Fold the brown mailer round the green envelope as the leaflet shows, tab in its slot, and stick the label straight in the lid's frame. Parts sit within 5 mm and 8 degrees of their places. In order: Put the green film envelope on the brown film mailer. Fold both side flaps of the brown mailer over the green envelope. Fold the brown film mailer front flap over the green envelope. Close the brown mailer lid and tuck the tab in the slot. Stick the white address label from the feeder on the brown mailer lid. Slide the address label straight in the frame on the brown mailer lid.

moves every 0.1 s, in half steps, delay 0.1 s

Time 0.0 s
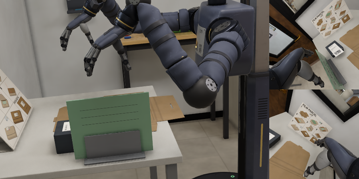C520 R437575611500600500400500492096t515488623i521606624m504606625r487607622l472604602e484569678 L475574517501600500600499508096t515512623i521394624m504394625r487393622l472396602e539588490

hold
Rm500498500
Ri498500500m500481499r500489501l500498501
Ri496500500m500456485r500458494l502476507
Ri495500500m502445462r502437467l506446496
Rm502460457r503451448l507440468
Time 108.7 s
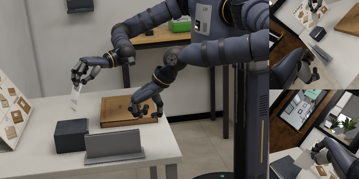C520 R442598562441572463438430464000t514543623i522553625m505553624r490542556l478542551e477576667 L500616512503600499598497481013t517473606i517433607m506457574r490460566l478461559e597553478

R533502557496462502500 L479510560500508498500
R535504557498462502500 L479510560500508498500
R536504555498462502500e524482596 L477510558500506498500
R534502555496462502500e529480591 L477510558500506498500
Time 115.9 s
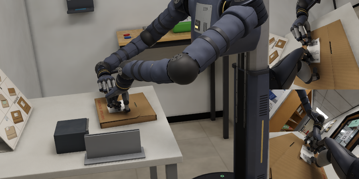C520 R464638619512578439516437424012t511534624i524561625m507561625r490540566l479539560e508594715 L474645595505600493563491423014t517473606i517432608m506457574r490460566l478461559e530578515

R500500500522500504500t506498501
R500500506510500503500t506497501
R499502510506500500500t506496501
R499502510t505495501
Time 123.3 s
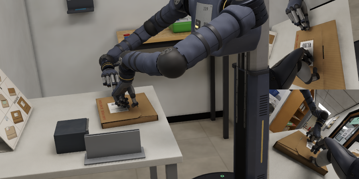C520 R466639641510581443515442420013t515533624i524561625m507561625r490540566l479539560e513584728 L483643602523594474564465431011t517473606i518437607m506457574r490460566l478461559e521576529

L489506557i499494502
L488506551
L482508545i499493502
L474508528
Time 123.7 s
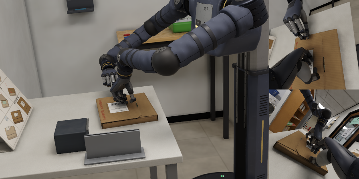C520 R466638641510582443515442420014t515533625i524561625m507561625r490540566l479539560e513584728 L481643612523594474564465431011t517473606i518437607m506457574r490460566l478461559e518577536

Rt500481502 L466508503i499493502
L470508479i499493502
L485508457e504492472
Rt501480502 L501508444
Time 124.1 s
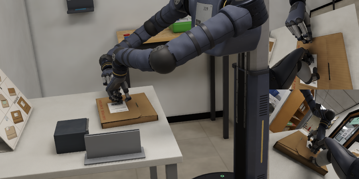C520 R466639642510581443515442420013t515533624i524561625m507561625r490540566l479539560e513584728 L475643614523594475563466431014t517473606i518431608m506457574r490460566l478461559e517576538

L509510439i499498502
L511512439i499500501
L511510443i499502501
L509510443
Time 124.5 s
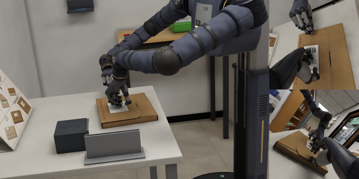C520 R466639641510581443515442420013t515533624i524561625m507561625r490540566l479539560e513584728 L477643602523594475564466431015t517473606i517429608m506457574r490460566l478461559e521576528

L509510441i500502501
L508510450i500502501
L506510474
Li500502500
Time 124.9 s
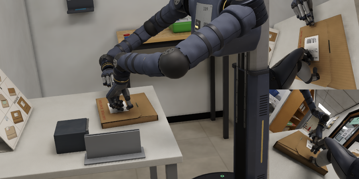C520 R466639641510581443515442420013t515533624i524561625m507561625r490540566l479539560e513584728 L478643592523594475564466431014t517473606i517431609m506457574r490460566l478461559e524575521

L500510496i500502500
Li500502500
R499500510t501471500i500508500m500509500 L500498494i500502500
R498470522504504500500t501464499i500513500m500513500 L501472490498498498500e497478490
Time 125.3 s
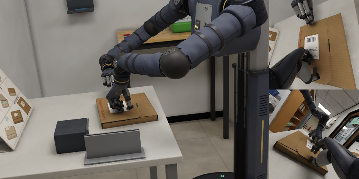C520 R466639641510581443515442420013t515533624i524561625m507561625r490540566l479539560e513584728 L478643592523594475564466431014t517473606i517432609m506457574r490460566l478461559e525575521

R497454534506508500500t500467498 L499452486502496502500t499508501i499494499e502470478
R497456540506514500500t499503500 L502450472505494508500i499493499
R499468542508520499500t499517501 L504458456511492511500i499494499
R499474540508522499500t500518501 L502462450513490513500t500502500
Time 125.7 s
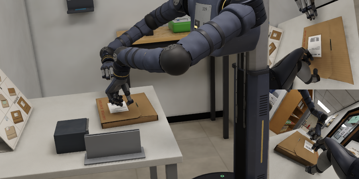C520 R465631649507584445510445417058t516501624i524574625m507574625r490540566l479539560e516575734 L479635588521595477566468432022t516479607i517428608m506457574r490460566l478461559e526571515

R497478540508522501500t500510500 L502464448513488513500t500500499i500499500
R496478544508520501500 L502466448511488513500
R496478544508520499500 L502466450511488515500
R499478542508522499500 L502466450513488515500
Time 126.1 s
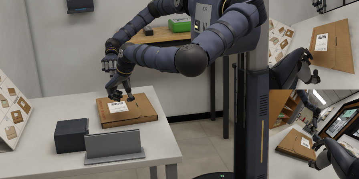C520 R464626658498587451496451413040t515519625i524574625m507574625r490540566l479539560e521560741 L479627577513598487575482436024t516480606i516426608m506457574r490460566l478461559e537569502

R497476542508522501500 L502466448513490515500
R497476542508522501500 L502466448513490513500
R497482534508516501500 L501472458511490511500
R499492518504508500500 L502488480
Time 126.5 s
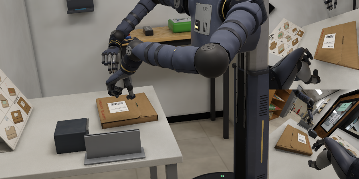C520 R463620669490590458479457412040t515519625i524574625m507574625r490540566l479539560e524539743 L478618565501600499582499443024t516480606i516426608m506457574r490460566l478461559e552567491

hold
L498502502
hold
hold
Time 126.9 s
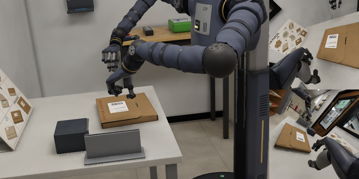C520 R463620670489591459477458412040t515519625i524574625m507574625r490540566l479539560e524538743 L478617564500600500583500444024t516480606i516426608m506457574r490460566l478461559e552567490

hold
R504498500
hold
hold
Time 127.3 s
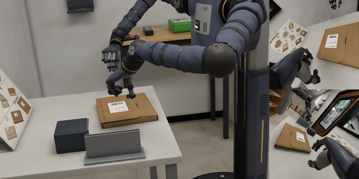C520 R463619670489591459477458412040t515519625i524574625m507574625r490540566l479539560e524538743 L478617563500600500583500444024t516480606i516426608m506457574r490460566l478461559e552567490

hold
hold
hold
hold
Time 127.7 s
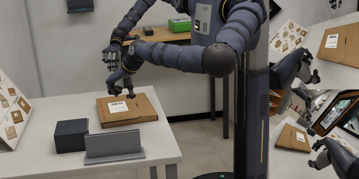C520 R464619670489591459478458412040t515519625i524574625m507574625r490540566l479539560e524537743 L478617564500600500583500444024t516480606i516426608m506457574r490460566l478461559e552567490

hold
hold
hold
hold
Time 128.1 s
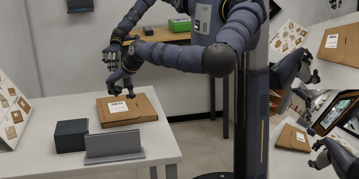C520 R464619670489591459478458412040t515519625i524574625m507574625r490540566l479539560e524537743 L478617564500600500583500444024t516480606i516426608m506457574r490460566l478461559e552567490

done
